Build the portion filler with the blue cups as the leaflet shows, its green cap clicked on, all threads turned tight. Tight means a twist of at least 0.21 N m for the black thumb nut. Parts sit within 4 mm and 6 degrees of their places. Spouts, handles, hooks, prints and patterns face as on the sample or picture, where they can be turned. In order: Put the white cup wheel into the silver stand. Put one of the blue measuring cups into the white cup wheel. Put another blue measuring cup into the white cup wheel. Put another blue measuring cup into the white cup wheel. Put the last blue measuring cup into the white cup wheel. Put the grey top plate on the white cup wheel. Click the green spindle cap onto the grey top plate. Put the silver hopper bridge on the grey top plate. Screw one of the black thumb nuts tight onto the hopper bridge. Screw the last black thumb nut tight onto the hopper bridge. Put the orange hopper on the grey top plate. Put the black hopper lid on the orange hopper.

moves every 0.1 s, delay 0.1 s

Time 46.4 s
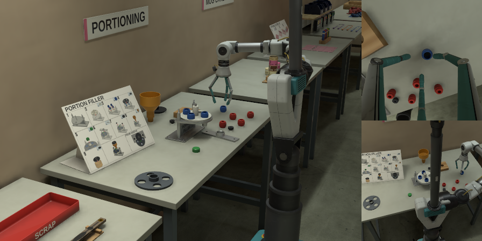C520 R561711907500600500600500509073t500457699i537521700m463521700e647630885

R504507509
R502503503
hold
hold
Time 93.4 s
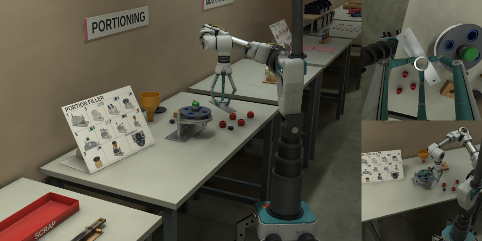C520 R551683823500600500423500564037t500475699i523513699m480512699e543615911

R456473501500525500500
R454476501500525501500
R453479500500525501500
R452482501500525501500
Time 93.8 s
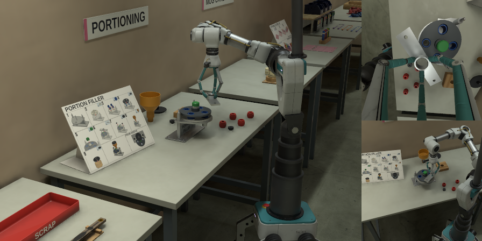C520 R538675823501600500441501581037t500475699i523513699m480512699e544612911

R451486501500525501500
R451492501500525501500
R454503500500525501500
R460516500501525501500e495506493
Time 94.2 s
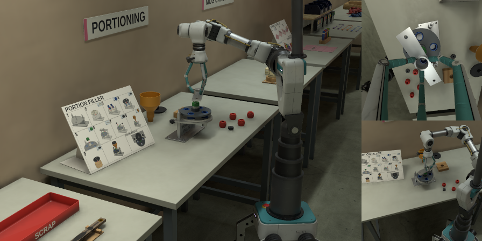C520 R522671824500600499465501594037t500475699i523513699m480512699e544611909

R471525500500523501500e495509495
R483526500500518501500m529484488e497509500
R493520499500511501500
R499512499
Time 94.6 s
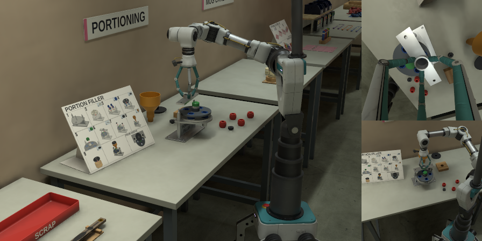C520 R511677824500600500491500600037t500475699i523513699m480512699e542613907

R501505499
hold
hold
hold
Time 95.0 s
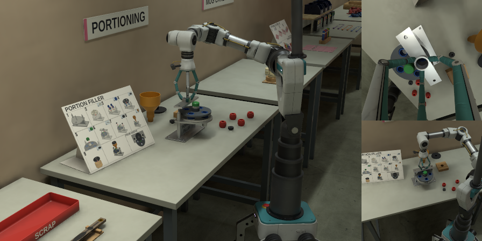C520 R510681824500600500495500600037t500475699i523513699m480512699e542614907

R501500499500501500500
R501502500500503500500
R501504501
R502505501500503500500
R502505500
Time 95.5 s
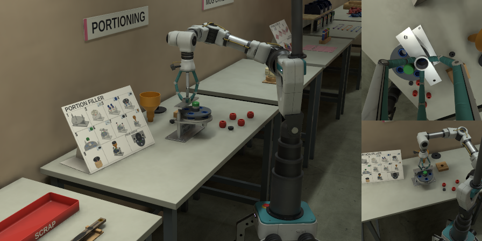C520 R510682825500600500497500600037t500475699i523513699m480512699e542615907

R502505499
R501504499
R501505499
R501505499
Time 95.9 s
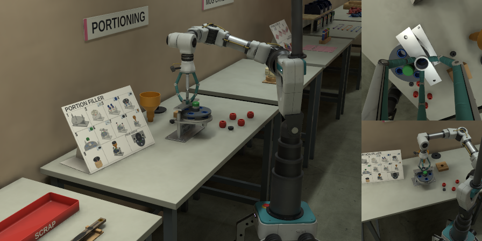C520 R510684825500600500499500600037t500475699i523513699m480512699e542616908

R501505499
R501505499
R501505499
R502505499
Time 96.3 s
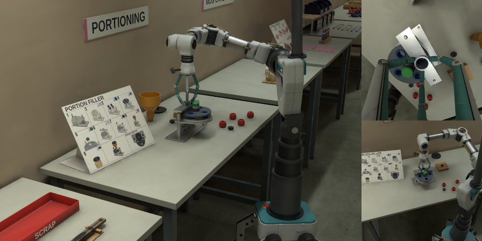C520 R510686825500600500499500600037t500475699i523513699m480512699e541617908

R502505499
R502504499
R501502499t501524493i468479486
hold
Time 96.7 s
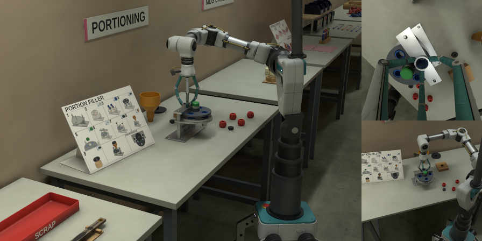C520 R510688825500600500499500600037t500475699i523513699m480512699e541618908

hold
Rt501516496i479486492m519489493
R501499499t500504499i495497499m505497499
Rt500499500i501500500m499500500
Rt500499500i501501500m499500500
Rt500499500i501501500m499501500
Rt500498500i501501500m498501500
Rt500495500i504502500m494503500
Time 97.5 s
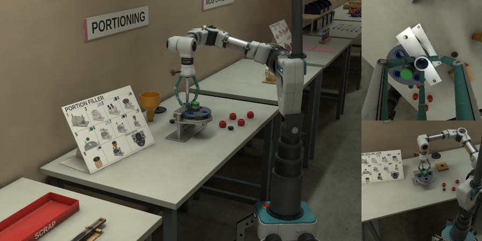C520 R510688825500600500499500600043t500472699i525515699m478514699e541618908

Rt500495500
Rt500497500i502501500
R501493499t500501500i498499500m500499500
R501483499i498499500m501499500
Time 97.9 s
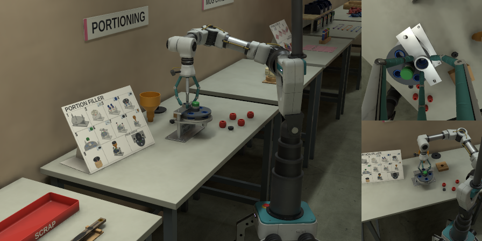C520 R510688825500600500499500600053t500467699i529516700m472516699e541618908

R507471500500496500500
R519461502501491500500
R535465507501486500500
R551480511501484500500e513489521
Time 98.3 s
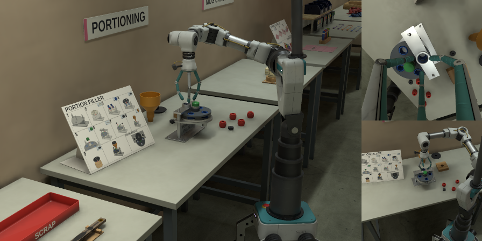C520 R514678826500600500491500600050t500469699i527515700m473515699e543613909

R562500513500482500500
R566515515500482500500
R567525514500482499500
R565531514501482499500
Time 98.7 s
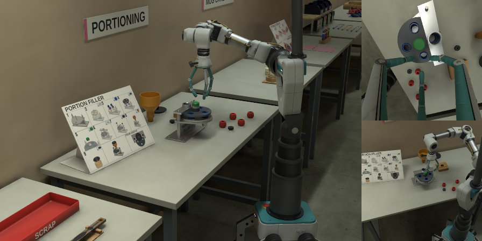C520 R531679830499600500474500597050t500469699i527515700m473515699e546613916

R563536513501482499500e505517520
R560540513500482499500e505519517
R556545512500482499500e503521514
R550550511500482499500e500524510
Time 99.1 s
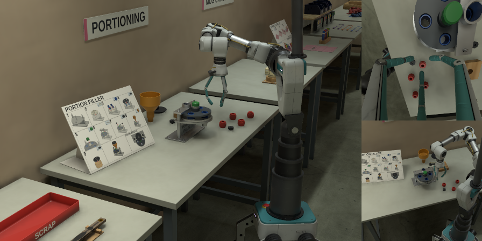C520 R551691834499600500455499590050t500469699i527515700m473515699e548617922

R542554509500482499500
R533557506500483499500
R523551504500485499500
R513540502500489500500
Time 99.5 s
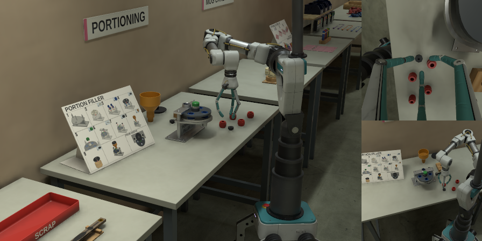C520 R564709838500600500439500579050t500469699i527515700m473515699e547625923

R507526500500493500500
R503514499
R502506499500498500500
hold
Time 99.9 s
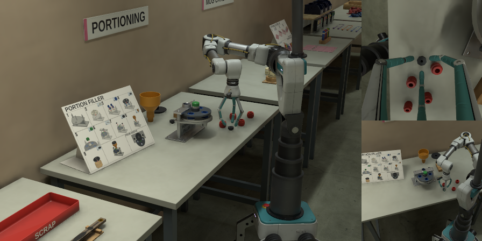C520 R567718838500600500433500574050t500469699i527515700m473515699e545632922

hold
hold
R501505499t500504501i496498500m504498500
R501511499
R501515499t500501500i499499500m501499500
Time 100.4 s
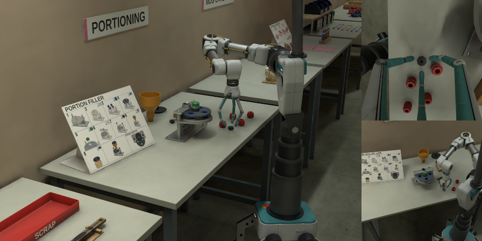C520 R566718838500600500432500573047t500470699i526515700m474515699e545633923

R501514499t500506498i491495498m508495498
R501509500t500501500i499500500m501500500
hold
R501501499i504502501
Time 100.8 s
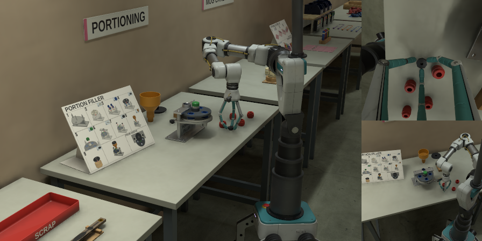C520 R566723838500600500432500573034t500475699i519511699m480511698e545636922

R501500499
Rm499500500
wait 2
Rt500503500i498499500m502499500
Rt500505500i496498500m504498500
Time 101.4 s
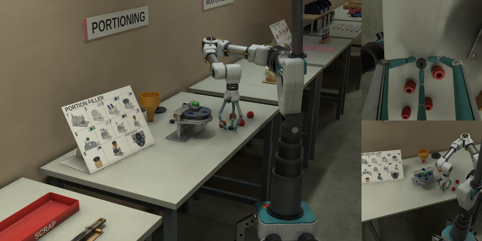C520 R566723838500600500432500573040t500473700i523513699m477513699e545636922

Rt500505500i496498500m504498500
Rt500505500i496498500m504498500
Rt500505500i496497500m504498500
Rt500506500i496497500m504498500
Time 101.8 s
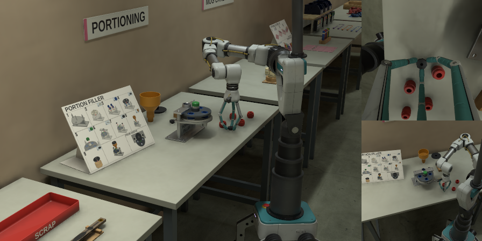C520 R566723838500600500432500573029t500480700i518511700m482511699e545636922

Rt500504499i496497499m504497499
Rt500509497i489493496m511493496
Rt500514494i481489492m518489492
Rt500515494i480489492m519488492
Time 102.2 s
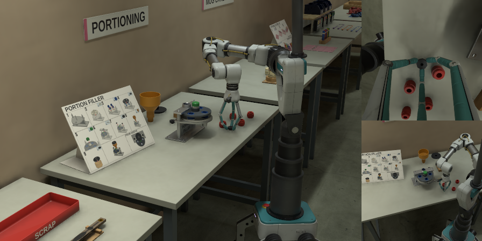C520 R566723838500600500432500573026t500482700i517510700m483511699e545636922

Rm517488493
Ri482488493
hold
hold
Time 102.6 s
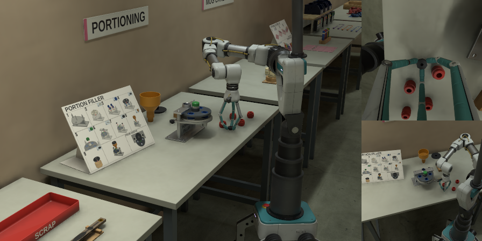C520 R566723838500600500432500573025t500482699i516510699m484510699e545636922

R501489499e503491503
R500478499
R496462499501501500500
R490450500501502500500
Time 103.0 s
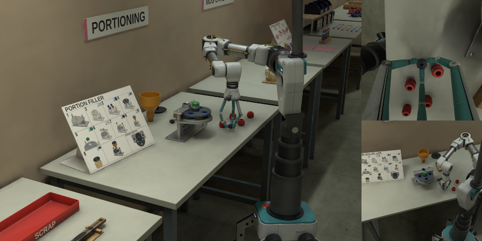C520 R566718838500600500432500574025t500482699i516510699m484510699e545632923

R480442500500503500500
R472440501500503500500
R462444503e514475514
R455448503500502500500
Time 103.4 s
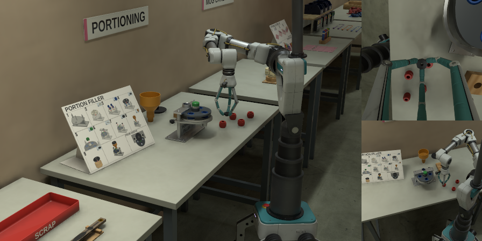C520 R558700839500600500435500576025t500482699i516510699m484510699e549624926

R448454504500502500500
R443459504500503500500
R440464505501503500500
R439468505501503500500
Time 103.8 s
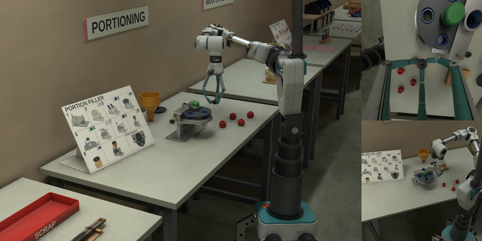C520 R543688840500600500436500577025t500482699i516510699m484510699e551620928

R441476505e498493494
R445485504500502501500
R460497503
R476505501
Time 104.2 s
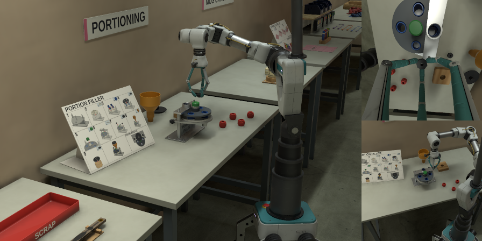C520 R524681842501600501438500579025t500482699i516510699m484510699e550618926

R490508500500501501500
R497506500
hold
hold
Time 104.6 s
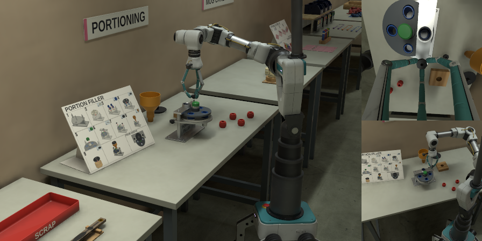C520 R519683842500600500439500579025t500482699i516510699m484510699e549619925

Rt500514496m517487493
hold
hold
R502500499
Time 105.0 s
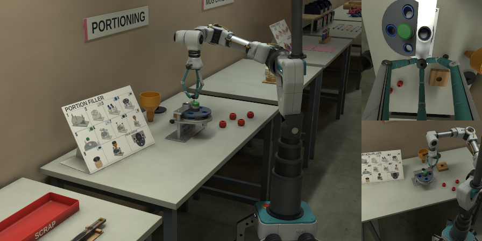C520 R519683843500600500439500579025t500482699i516510699m484510699e549619925

R502503499
R501505500
R501506500
R501505500
R501505499
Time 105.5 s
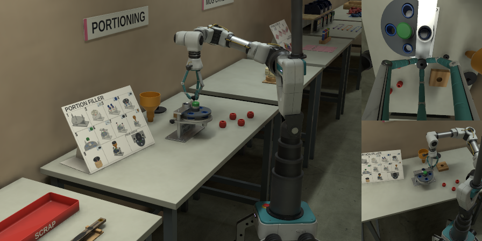C520 R519685843500600500439500579025t500482699i516510699m484510699e549620925

R501504499
R501505499
R501504499
hold
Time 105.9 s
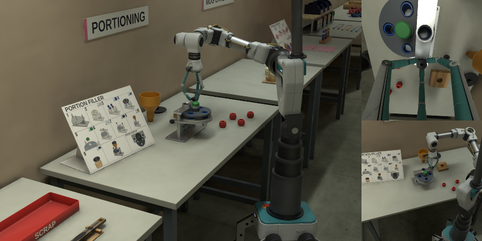C520 R519687843500600500439500579025t500482699i516510699m484510699e549621926

Ri482487493
hold
hold
R502500498500521500500
R502500498500542500500
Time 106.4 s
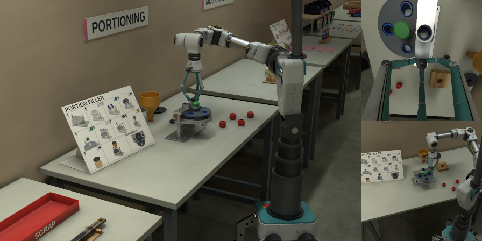C520 R519687843500600500439500580025t500482699i516510699m484510699e549621926

R501500498500559500500e503493502
R501500499500565501500
R501500499500568501500
R501501498500568501500
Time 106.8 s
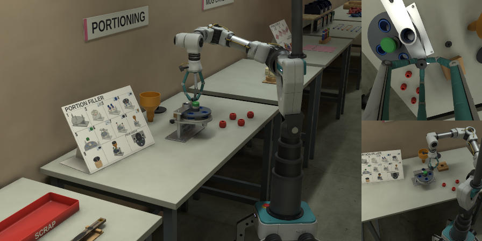C520 R519687843500600500496500600025t500482699i517509699m484510699e550619926

R501500499500568500500i481488492m515486493e503493501
R501500499500568500500
R501500499500569500500
R501500498500569500500
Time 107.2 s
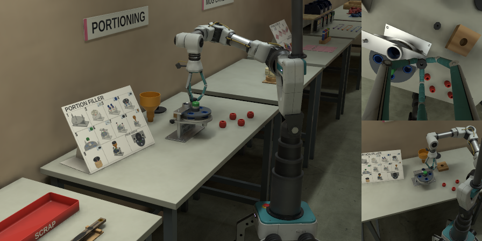C520 R519687843500600500565500576025t500481699i517509699m484510698e550616925

R501500499500568500500e504491501
R501500499500568500500
R501500499500568500500
R501500499500565501500
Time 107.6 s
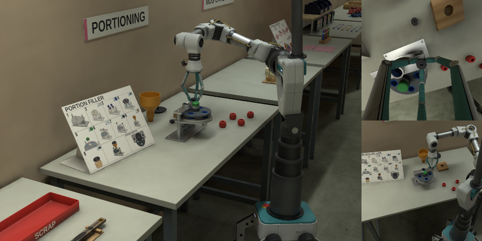C520 R519687843500600500599500511025t500481699i516509699m484510698e551613925

R500500499500547500500
R500500499500527500500
R500500499500511500500
hold
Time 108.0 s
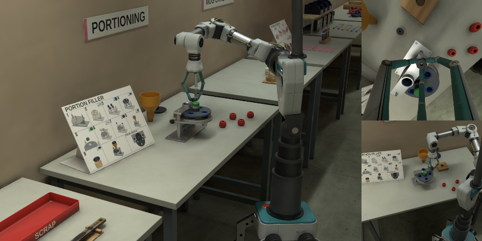C520 R519687843500600500592500462025t500481699i516509699m484510698e552611925

hold
hold
R502499498t500507498i491494497m508493497
R505498497t500499500i500500501m500500501
R509498495i501500500m499500500
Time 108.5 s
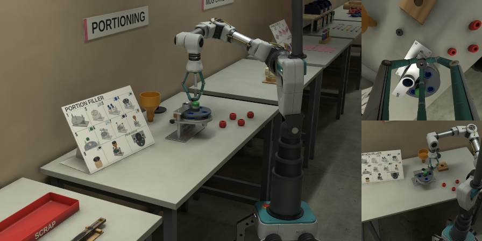C520 R519687843500600500592500460026t500481699i517509699m484510699e552611925

R513498495t500499500i501501500m499501500
R517498499t500500499i502502499m498502499
R520499505t500502499i503502500m497502500
R524499506t500499498i507505500m492504500e510499514
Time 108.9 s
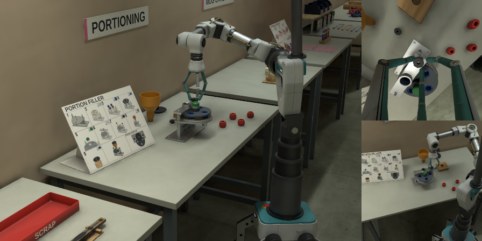C520 R523687843499600500592501460038t500469700i519511699m481511698e553611926

R527499502t500500499i508505501m492504501e509497512
R527499492t500502499
R522499482
R512499474t500506499m499501500
